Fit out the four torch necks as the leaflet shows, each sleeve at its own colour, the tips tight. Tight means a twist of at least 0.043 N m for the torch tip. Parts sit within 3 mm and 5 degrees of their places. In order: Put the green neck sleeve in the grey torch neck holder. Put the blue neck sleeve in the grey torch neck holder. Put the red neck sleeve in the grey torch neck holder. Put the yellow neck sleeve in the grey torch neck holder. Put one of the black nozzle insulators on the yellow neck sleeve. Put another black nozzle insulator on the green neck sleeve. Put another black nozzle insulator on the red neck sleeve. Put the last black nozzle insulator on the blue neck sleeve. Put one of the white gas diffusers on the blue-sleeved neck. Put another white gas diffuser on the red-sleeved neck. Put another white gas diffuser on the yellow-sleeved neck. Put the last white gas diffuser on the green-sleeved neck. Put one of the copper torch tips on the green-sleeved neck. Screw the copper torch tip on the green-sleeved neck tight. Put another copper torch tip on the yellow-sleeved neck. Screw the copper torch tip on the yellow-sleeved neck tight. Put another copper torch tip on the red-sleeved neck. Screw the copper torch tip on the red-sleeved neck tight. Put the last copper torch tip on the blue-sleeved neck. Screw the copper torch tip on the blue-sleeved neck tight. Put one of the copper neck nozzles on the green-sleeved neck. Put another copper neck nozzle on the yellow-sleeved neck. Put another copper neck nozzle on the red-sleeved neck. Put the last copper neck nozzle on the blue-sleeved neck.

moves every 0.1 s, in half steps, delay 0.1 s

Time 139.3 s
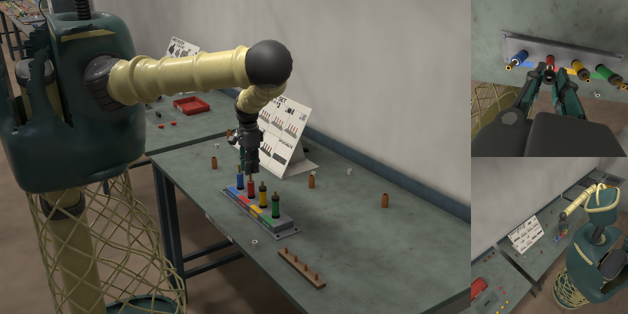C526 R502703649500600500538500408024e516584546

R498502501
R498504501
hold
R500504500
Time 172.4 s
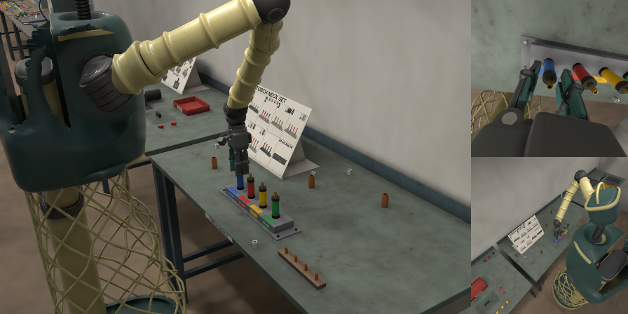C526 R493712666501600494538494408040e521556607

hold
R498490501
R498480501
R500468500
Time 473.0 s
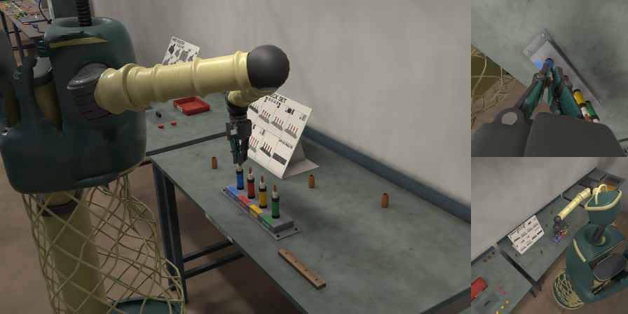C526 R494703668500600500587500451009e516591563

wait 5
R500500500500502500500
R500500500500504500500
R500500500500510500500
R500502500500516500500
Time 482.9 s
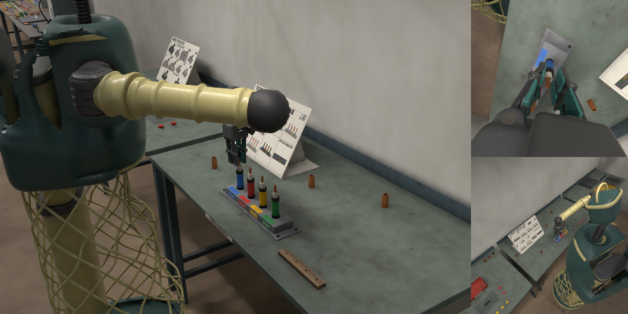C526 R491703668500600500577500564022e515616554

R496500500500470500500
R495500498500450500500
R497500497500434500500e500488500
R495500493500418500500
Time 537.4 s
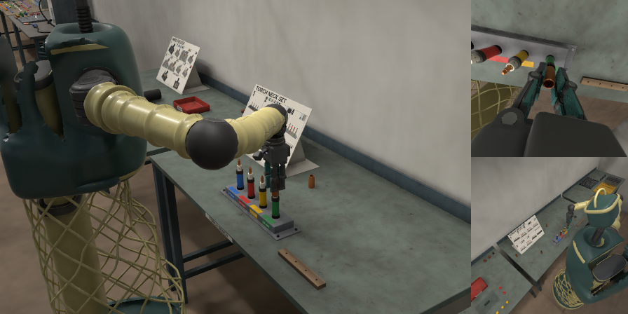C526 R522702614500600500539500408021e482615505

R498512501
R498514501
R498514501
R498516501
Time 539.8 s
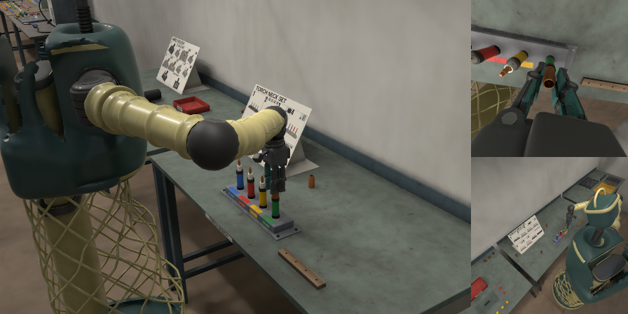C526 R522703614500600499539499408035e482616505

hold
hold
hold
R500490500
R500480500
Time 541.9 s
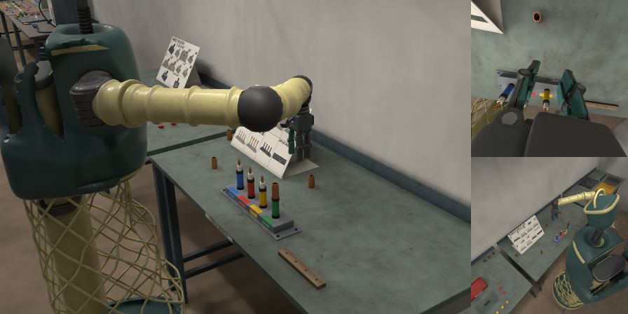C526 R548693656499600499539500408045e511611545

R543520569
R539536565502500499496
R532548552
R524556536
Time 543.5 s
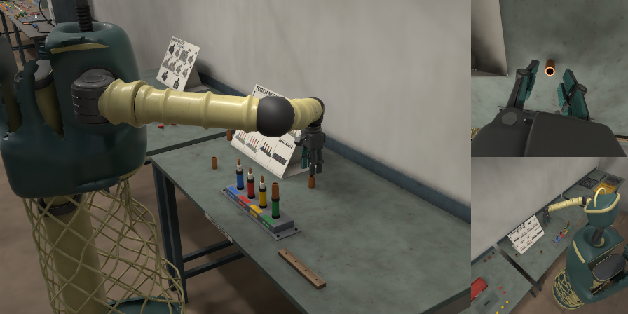C526 R561720678499600500538500408048e520627571

R501502502500500500497
hold
R498500501
hold
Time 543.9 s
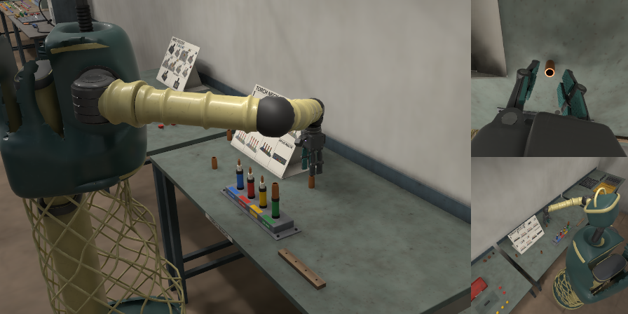C526 R561721678500600500538500408046e520627571

hold
hold
R500508500
R500516500500500500503
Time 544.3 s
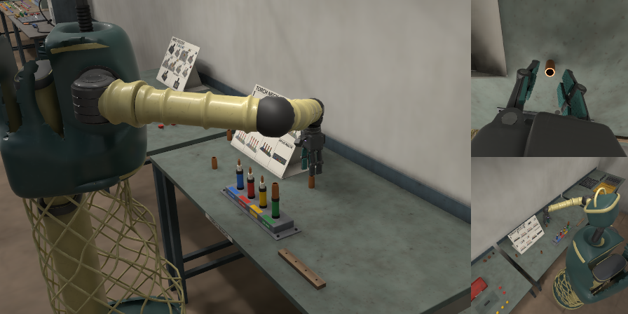C526 R561721678500600500538500408046e520627571

R500524500500500500503
R499528498500500500494
R499528498
R500522500500500500488
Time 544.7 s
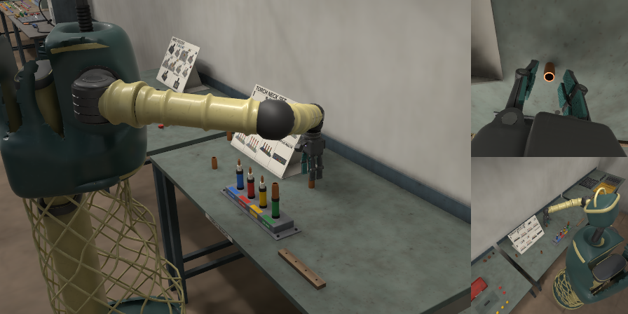C526 R561727678500600500538500408045e520629572

R498516501
R498514501
R500510500
R500508500
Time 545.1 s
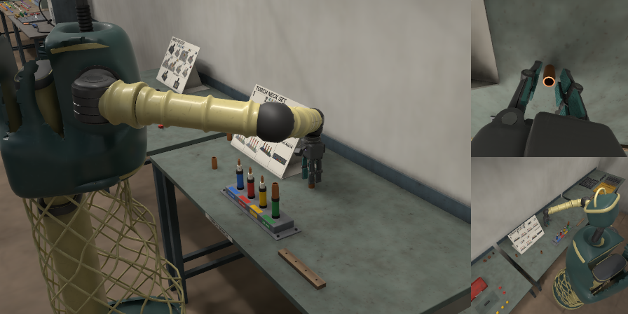C526 R561731678500600500538500408037e520631573

hold
R500502500500500500503
hold
hold
hold
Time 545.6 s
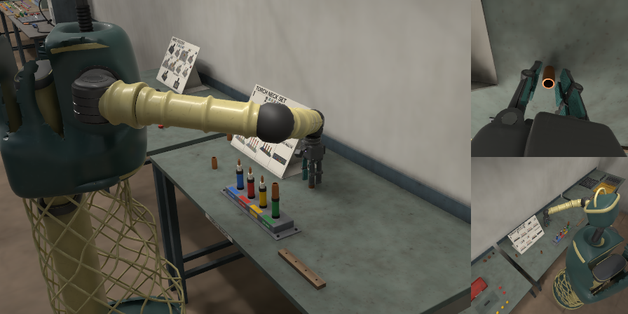C526 R561731678500600500538500408037e520632573

R498498501500500500503
R498498501500500500496
hold
hold
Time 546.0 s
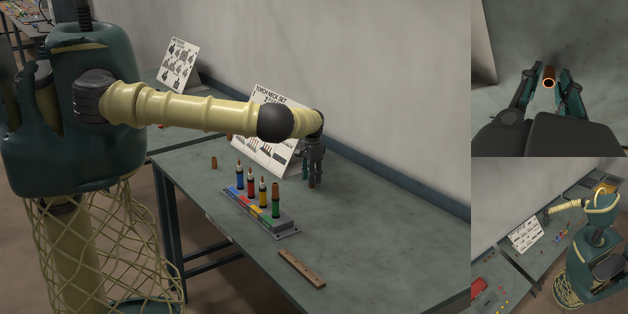C526 R561731678500600500538500408036e520632573

R500500500500500500476
hold
hold
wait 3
R501490502e499502498
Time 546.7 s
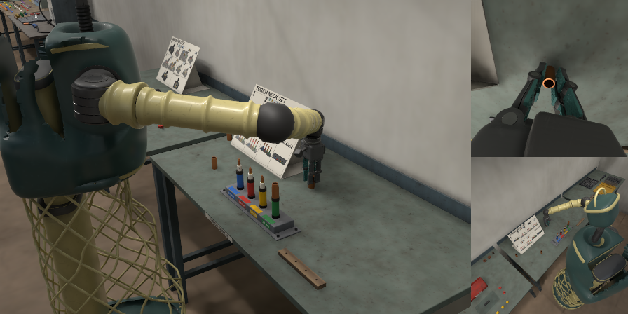C526 R561731678500600500538500408021e520632573

R501480502
R500468500
R500458500
R498444501
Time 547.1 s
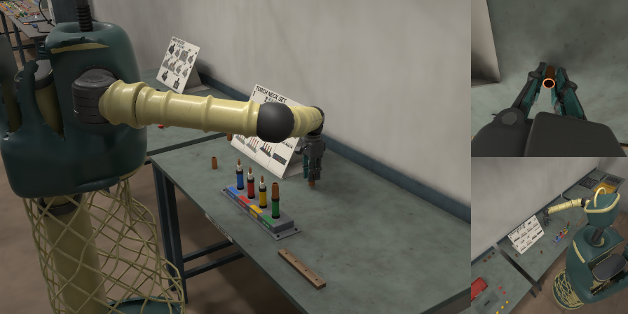C526 R561727678500600500538500408021e519631572

R498434501
R498422501
R496414501e498460490
R494412500
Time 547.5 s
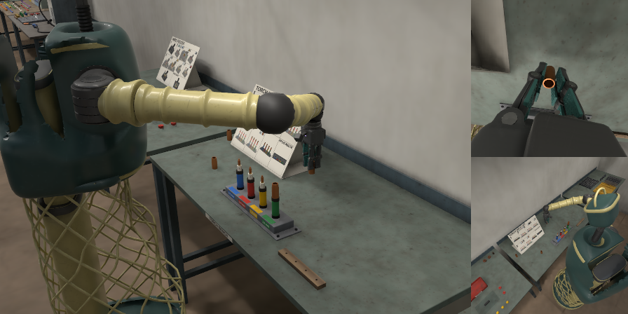C526 R561713678500600500538500408021e519622570

R491416493
R481420484
R473422474e486464462
R460436461
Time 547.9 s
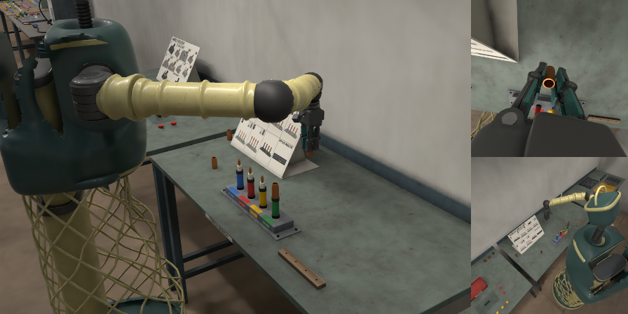C526 R558694676500600500538500408021e518613565

R450450452
R446462447
R441480443
R438492442
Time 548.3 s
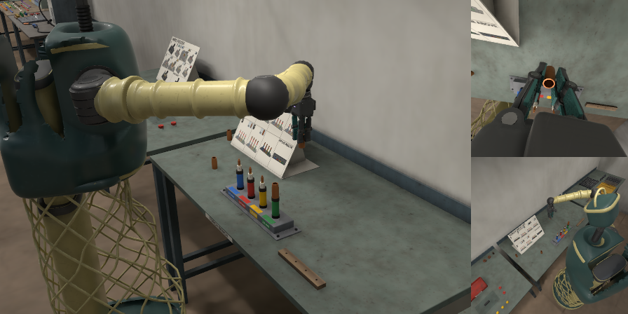C526 R548683666500600500538500408021e513607552

R437500440e467502435
R435500439
R435500439
R435498439
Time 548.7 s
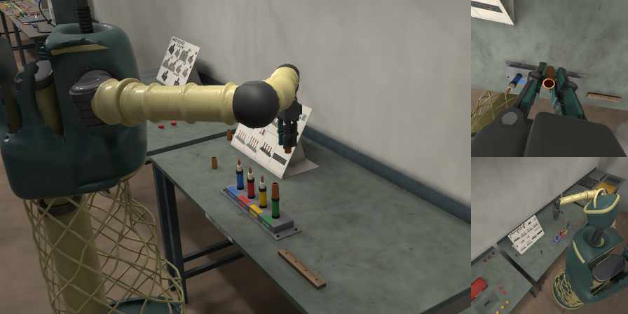C526 R535682653500600500538500408021e506606537

R435502441e459506436
R438500442
R444504446
R454514455
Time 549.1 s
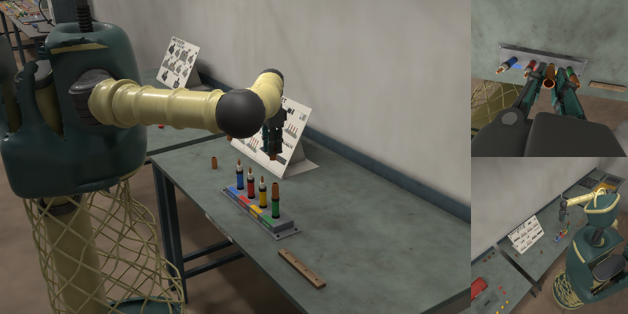C526 R521682639500600500539500408021e497606523

R464524466498500501500
R479534482
R489536493e498522494
R497532499
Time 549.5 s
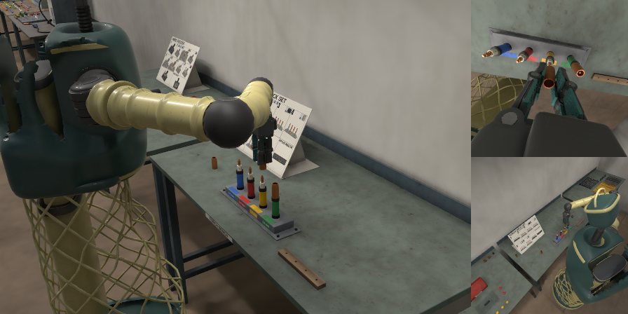C526 R513687631500600500539500408021e491608515

R498526501
R498522501
R498516501
R500512500
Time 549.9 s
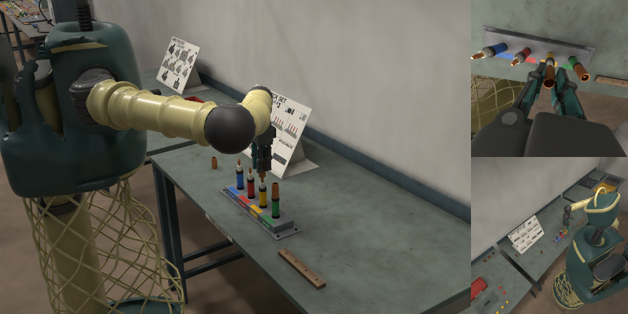C526 R512693631500600500539500408021e492611515

R501510502
R499508503
R498506501
hold
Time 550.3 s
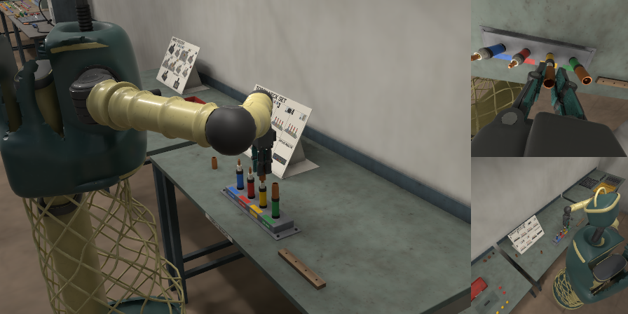C526 R513696631500600500538500408021e492612516

hold
hold
R501500502
R500502504
R499504503
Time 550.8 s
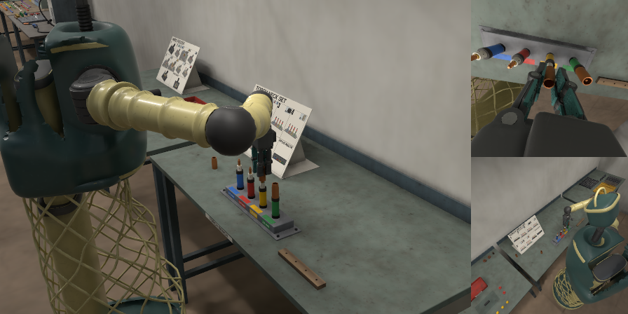C526 R513696631500600500539500408021e492613516

R501504502
R500504500
R498504501
R498504501
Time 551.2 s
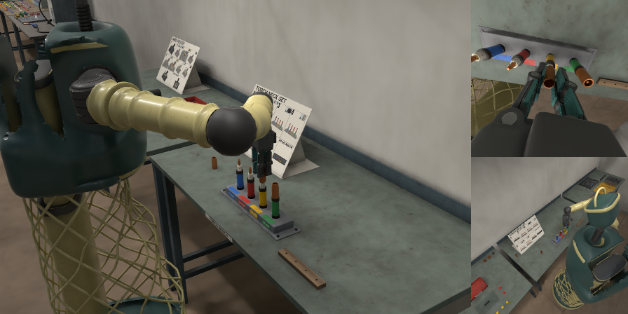C526 R513697631500600500539500408021e492613516

R501504502
R501504502
R500506500
R498506501
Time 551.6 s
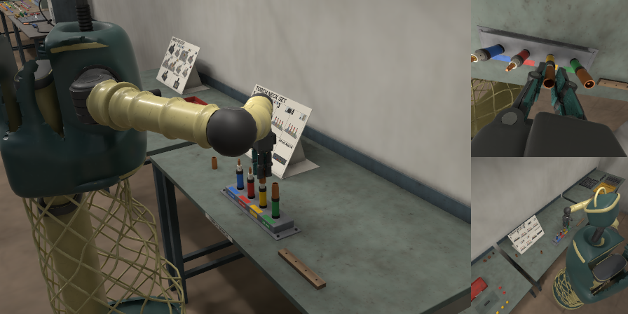C526 R513698631500600500539500408021e493613516

R498506501
R498506501
R498506501
R500508500
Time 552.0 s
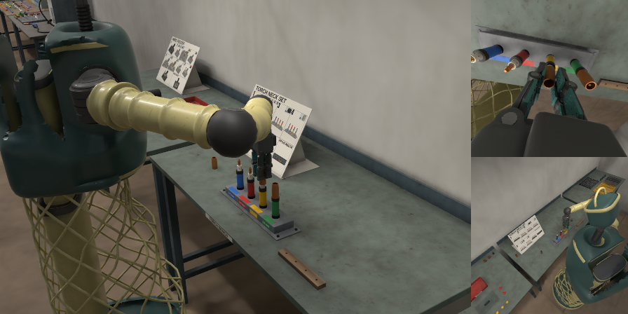C526 R513700631500600500539500408021e493614516

R500510500
R500510500
R500510500
R498510501
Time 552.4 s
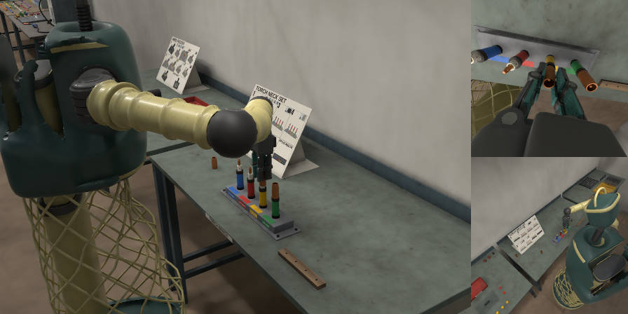C526 R513701631500600500539500408021e493614517

R498510501
R498512501
R500514500
R500516500
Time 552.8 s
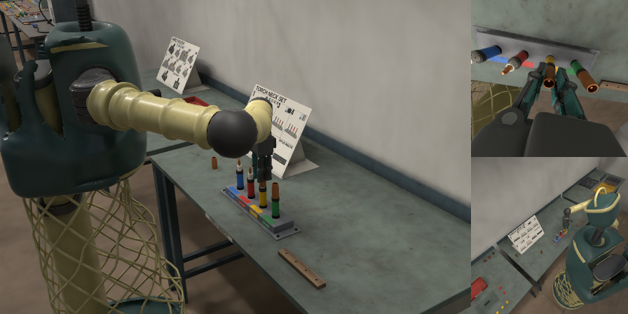C526 R513702631500600500539500408021e493615517

R498516501
R498514501
R498514501
hold
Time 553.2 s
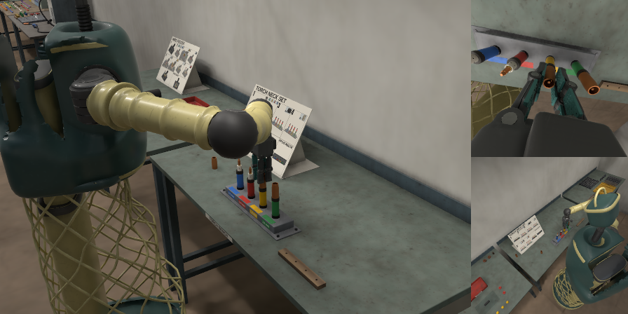C526 R513703631500600500539500408021e493615517

R498512501
R498514501
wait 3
R498506501
R500500500501500502517
hold
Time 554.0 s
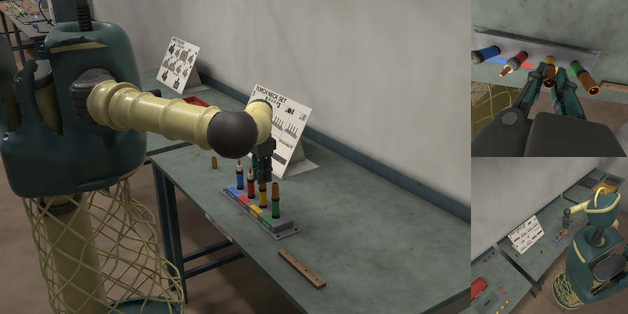C526 R513703631500600500539500408021e493615517

hold
R499498503
hold
hold
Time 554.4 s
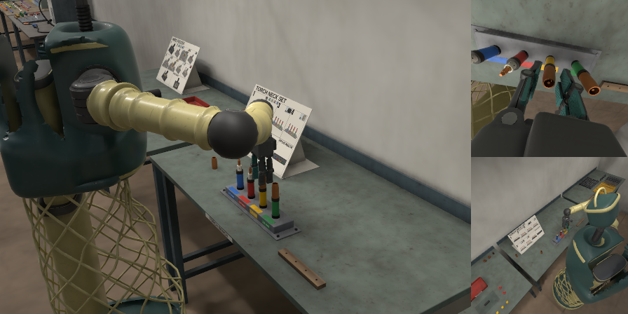C526 R513703631500600500539500408038e493615517

hold
R500490500
R498480501
R498470501e496492495
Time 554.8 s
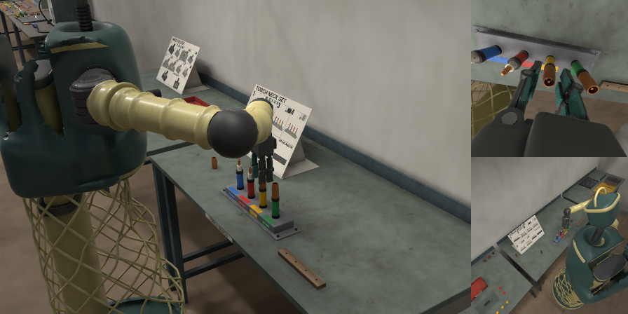C526 R513702631500600500539500408038e493615517

R497460503
R494456513
R487458528
R476472551
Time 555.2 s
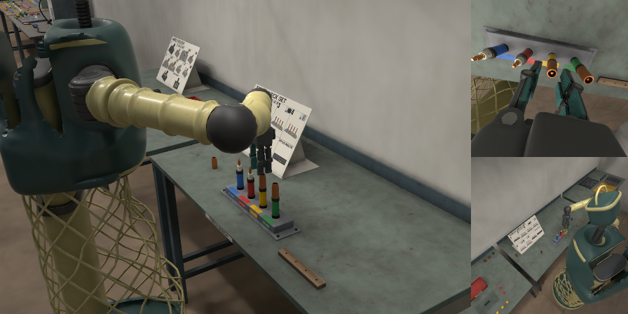C526 R512693633500600500539500408038e493611517

R466490570500500500505e544498561
R463502580
R462502582
R462500580500500500500e550502582
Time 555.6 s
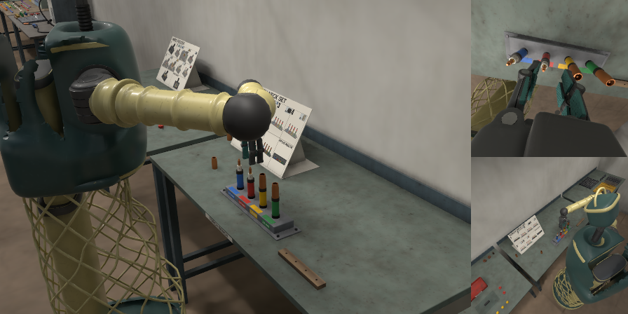C526 R504691649500600500539500408043e502610529

R460504581
R462506580
R462504580e538508586
R462502580500500500503
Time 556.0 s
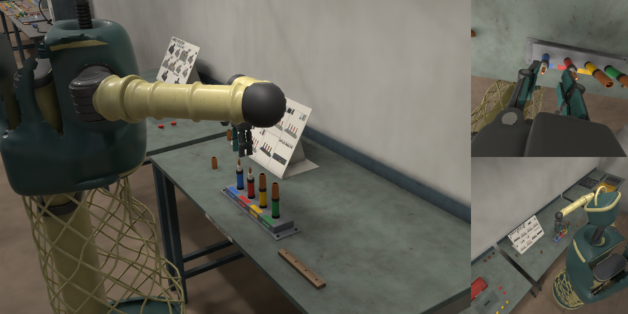C526 R496692666500600499539500408043e512610548

R462502580500500500503
R462500582e527508590
R462502580503500501496
R463504578
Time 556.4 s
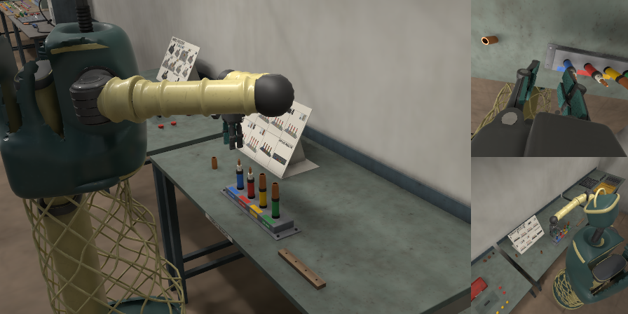C526 R487693684500600499538499408046e519611569

R465502579e516506594
R462504580
R460504583
R460506581
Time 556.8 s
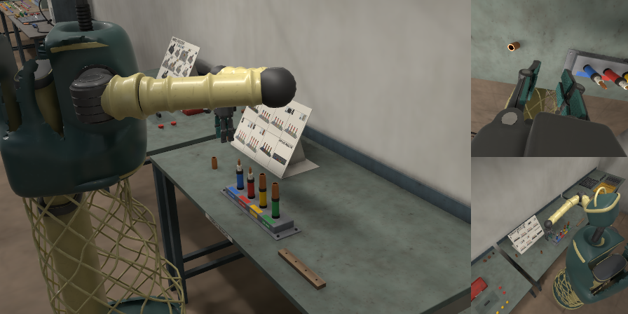C526 R479693702500600500538500408042e523612590

R463506580500500500503
R464516575
R464528571
R470544558
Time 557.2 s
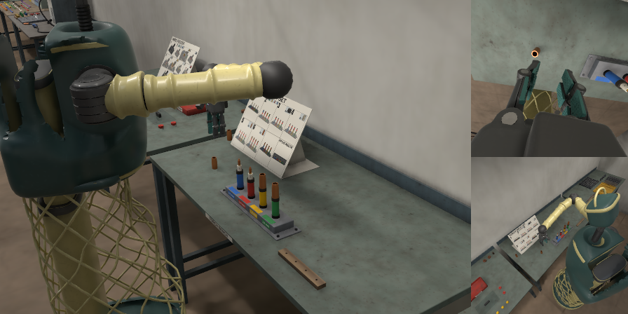C526 R470696719499600499538499408045e523613612

R478556544502500499500
R487558528
R493554515e496556512
R496548506
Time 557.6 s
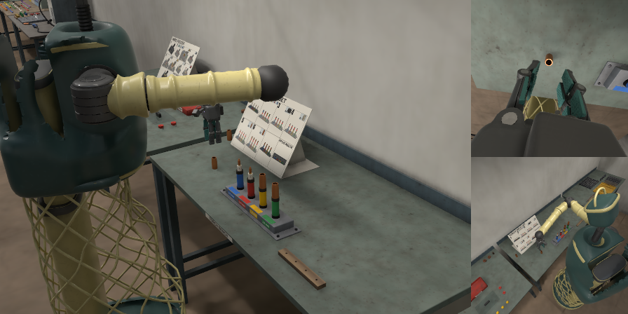C526 R466708728500600499538499408045e521620625

R497540499
R499532498
R498526501
R500522500
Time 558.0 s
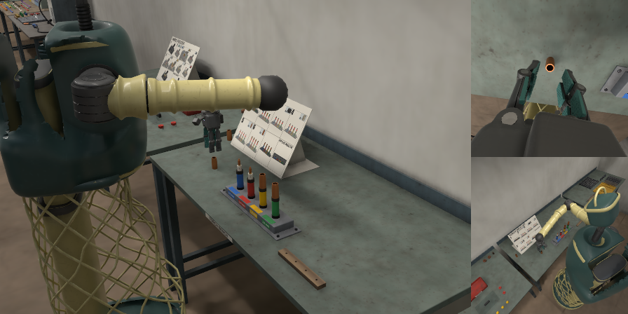C526 R465716729500600500538500408045e520628626

R500518500
R500512500
R500510500
R500508500
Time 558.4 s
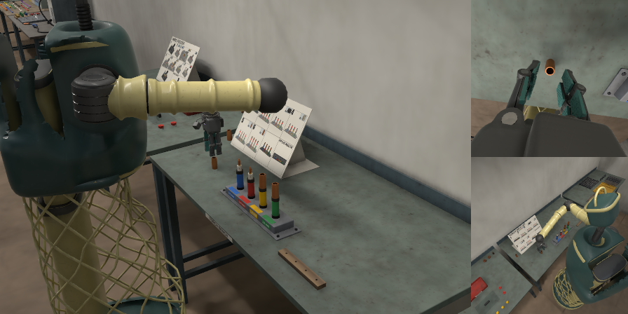C526 R465720729500600500538500408045e520630627

hold
R500502500
hold
hold
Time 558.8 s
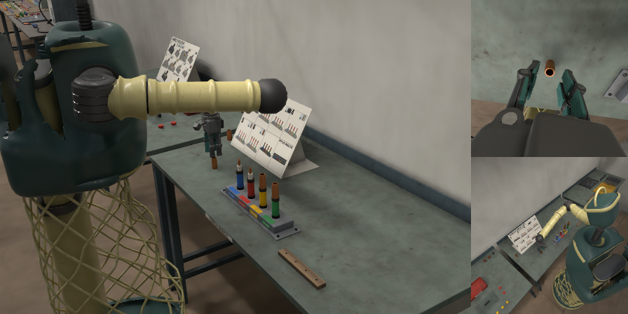C526 R466721729500600500538500408045e520631627

hold
R498508501
R497516499500500500503e499516498
R499524498500500500503
R502526499500500500493
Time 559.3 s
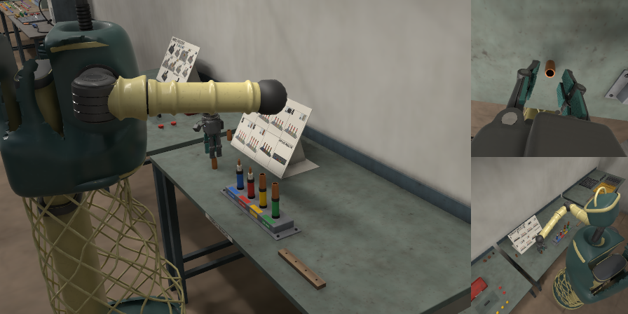C526 R465723729500600500538500408047e520633627

R500526500
R500524500500500500489
R500518500
R500514500
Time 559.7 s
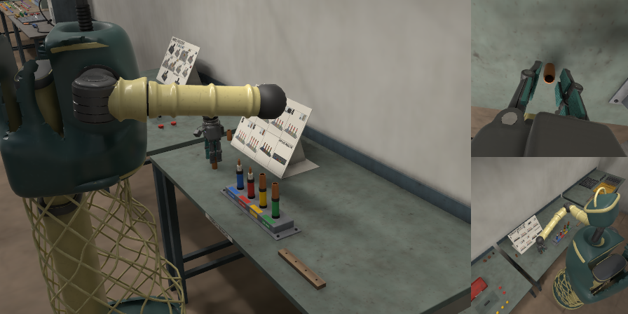C526 R465729728500600500538500408037e519636627

R500512500
R500508500
hold
R498500501500500500503
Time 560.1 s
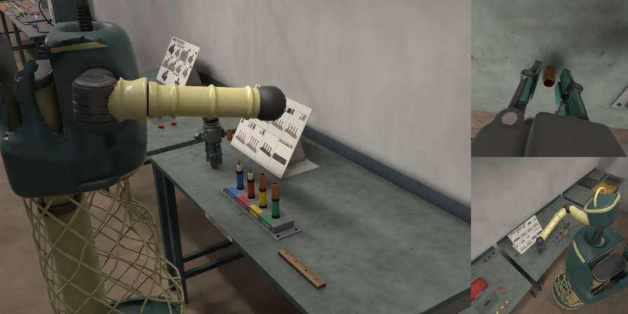C526 R466731728500600500538500408037e519637627

hold
R500500500
R500500500500500500496
hold
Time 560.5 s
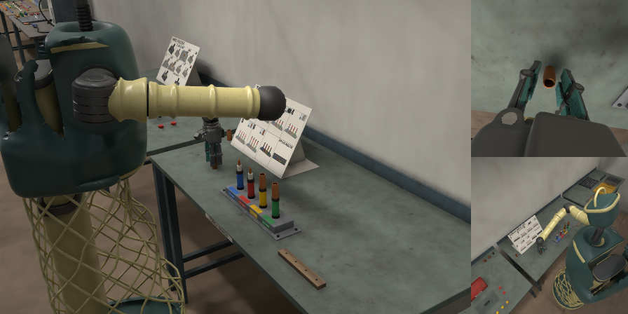C526 R466731729500600500538500408040e519637627

hold
hold
R500500500500500500475
hold
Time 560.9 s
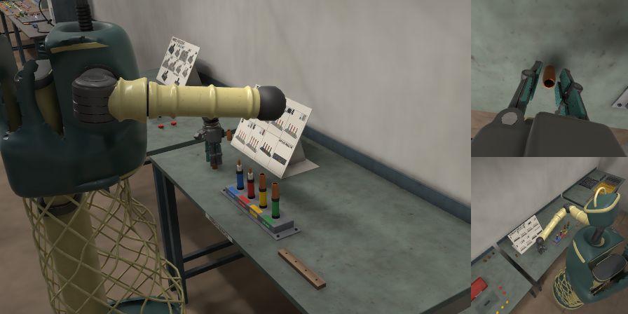C526 R466731729500600500538500408037e519637627

hold
hold
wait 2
R500490500
R500480500
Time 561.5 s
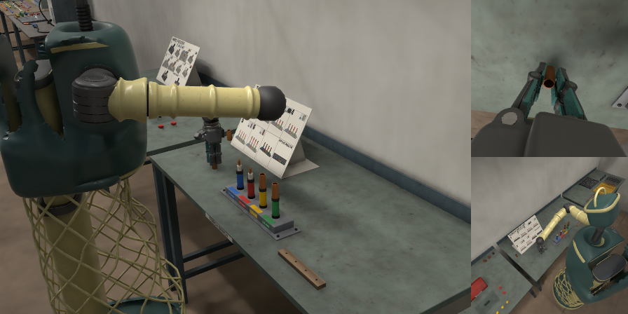C526 R466731728500600500538500408021e519637627

R498468501e502488495
R498458501
R500446500
R500436500
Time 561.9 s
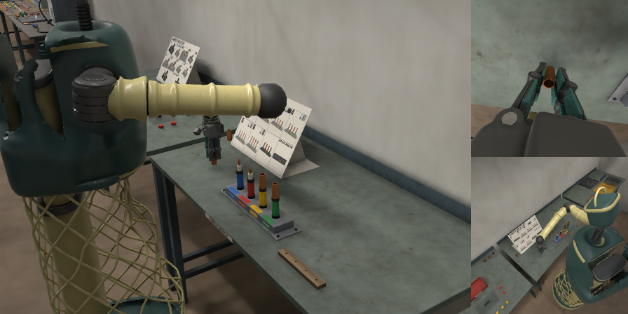C526 R465725728500600500538500408021e519634626

R500424500e506458493
R504414499
R505414492
R509414484e505450475
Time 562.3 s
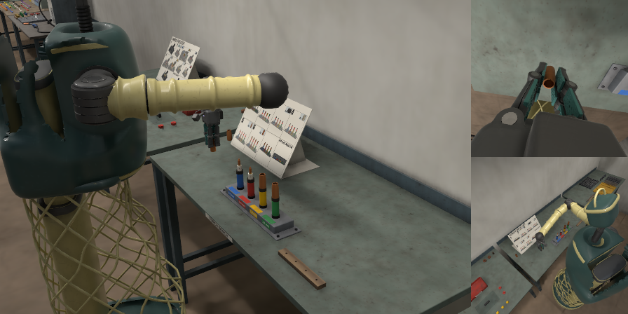C526 R466708728500600500538500408021e521624625

R511420472
R517428460
R523442447
R528450436e504472424
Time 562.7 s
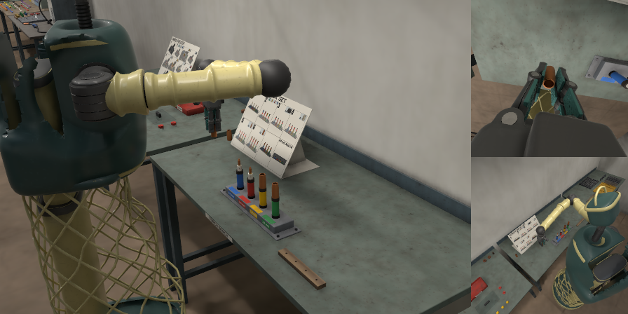C526 R468691722500600500538500408021e522613616

R531464429
R536476425
R538484424
R535496423e493500407
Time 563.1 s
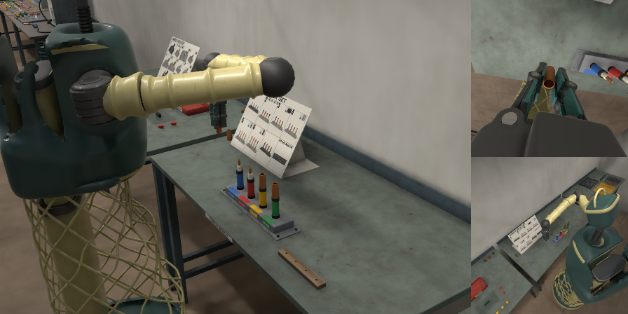C526 R476682707500600500538500408021e523607598

R537500422
R537500420
R535498421
R535498423e479502408
